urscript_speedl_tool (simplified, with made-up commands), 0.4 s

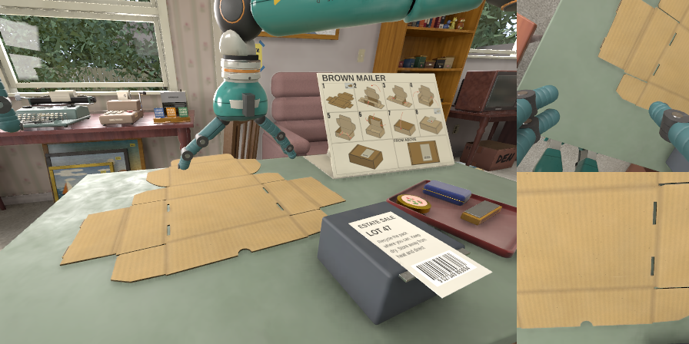R -32 148 389, -4 99 11, 93 0 36, 126, tips 0 -102 126, 12 101 129, -12 101 129. L -300 50 202, 16 97 18, 71 -24 66, 79, tips 0 50 146, 12 -46 146, -12 -46 146. Base. Camera 250, 0 39 92, 100 0 0

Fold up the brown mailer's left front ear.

right: speedl(in_tool([0.000, 0.000, 0.000, 0.00, 0.00, 0.00]), a=5)
right: rq_move(0)
right: set_thumb([0.000, 0.000, 0.000])
right: set_index([0.000, 0.000, 0.000])
right: set_middle([0.000, 0.000, 0.000])
left: speedl(in_tool([0.049, -0.056, 0.019, -0.14, 0.06, -0.26]), a=5)
left: rq_move(131)
left: set_thumb([0.000, -0.019, 0.000])
left: set_index([0.000, 0.016, 0.000])
left: set_middle([0.000, 0.016, 0.000])
set_base([0.000, 0.000, 0.000])
